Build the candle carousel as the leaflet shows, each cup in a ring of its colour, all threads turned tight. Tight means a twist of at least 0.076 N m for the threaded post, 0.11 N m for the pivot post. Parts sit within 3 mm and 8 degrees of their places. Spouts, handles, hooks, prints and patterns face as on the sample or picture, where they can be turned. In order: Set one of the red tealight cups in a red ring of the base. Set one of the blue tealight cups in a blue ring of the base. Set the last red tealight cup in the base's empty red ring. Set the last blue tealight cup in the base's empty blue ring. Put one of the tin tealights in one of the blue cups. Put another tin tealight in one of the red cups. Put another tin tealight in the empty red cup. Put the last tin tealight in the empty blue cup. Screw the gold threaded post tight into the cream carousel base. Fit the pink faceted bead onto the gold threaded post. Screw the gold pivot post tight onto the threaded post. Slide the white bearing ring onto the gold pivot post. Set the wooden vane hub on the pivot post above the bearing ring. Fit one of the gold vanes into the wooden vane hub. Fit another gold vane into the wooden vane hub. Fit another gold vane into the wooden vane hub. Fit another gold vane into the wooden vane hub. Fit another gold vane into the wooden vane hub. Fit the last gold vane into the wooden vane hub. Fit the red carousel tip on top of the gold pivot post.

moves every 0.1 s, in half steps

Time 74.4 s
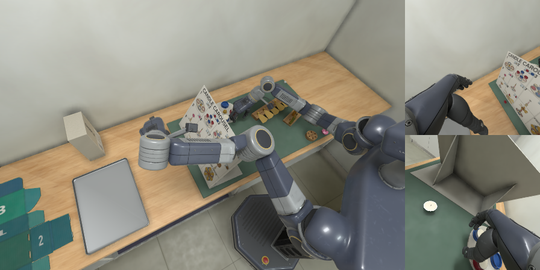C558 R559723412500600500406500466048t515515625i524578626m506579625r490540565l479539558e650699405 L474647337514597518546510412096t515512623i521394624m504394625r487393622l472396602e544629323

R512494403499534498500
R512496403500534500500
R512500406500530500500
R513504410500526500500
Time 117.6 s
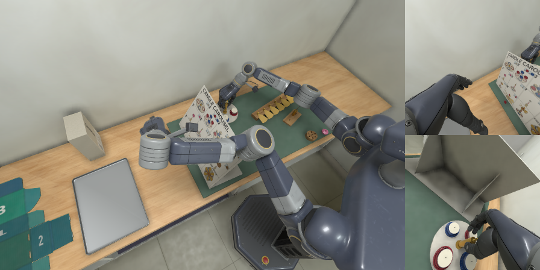C558 R542720434500600500413500450022t515527624i524564625m507565625r490540566l478540559e630673412 L474647338514597518546510412096t515512623i521394624m504394625r487393622l472396602e544629323

R523500520t501502500
R502500526
R492500523t499499500
R491498514t499499500m499496499
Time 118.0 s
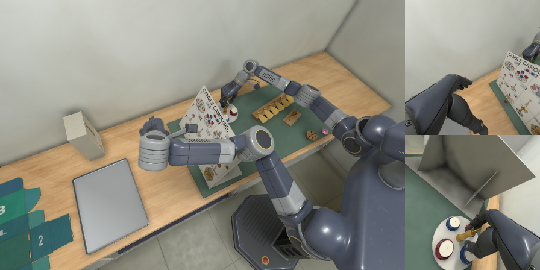C558 R543721439500600500413500450023t516529624i524568626m507567625r490540566l478540559e628672412 L474648337514597518546510412096t515512623i521394624m504394625r487393622l472396602e544629323

R495498514i500497500
R501498514i500496499
R507498512i499494499
R505498506
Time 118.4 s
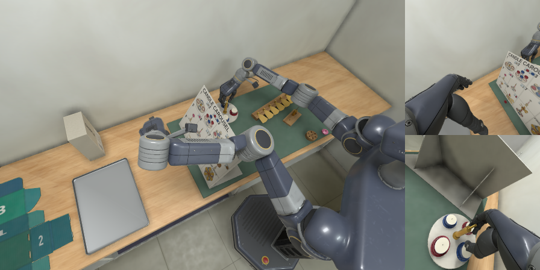C558 R542720441500600500413500450024t515528624i525570626m506565625r490540566l478540559e625670411 L474648337514597518546510412096t515512623i521394624m504394625r487393622l472396602e544629323

R485498484i499491498
R468498461i499491498e481498492
R482498463i500496499e502500499
R507498480i500502500
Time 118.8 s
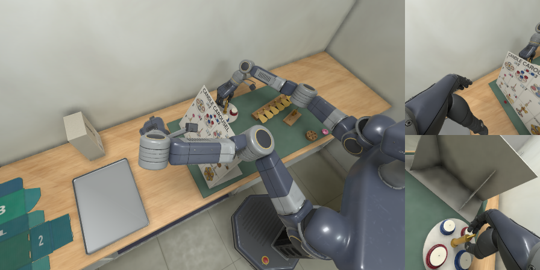C558 R539721437500600501413500451022t513526624i523561624m506565625r490540566l478540559e624670411 L474647338514597518546510412096t515512623i521394624m504394625r487393622l472396602e544629323

R514500479i500504501
R509498476t503503500
R523498488
R536498505t503506499
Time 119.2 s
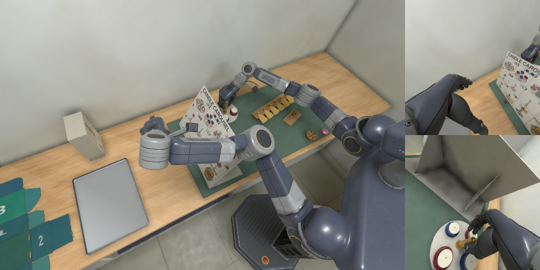C558 R542721434500600500413500450023t515527625i523565625m506565625r490540566l478540559e630673413 L474647338514597518546510412096t515512623i521394624m504394625r487393622l472396602e544629323

R524500522t501503500
R500500527t500501500
R492500523t499499500m500496499
R491498514i500499500
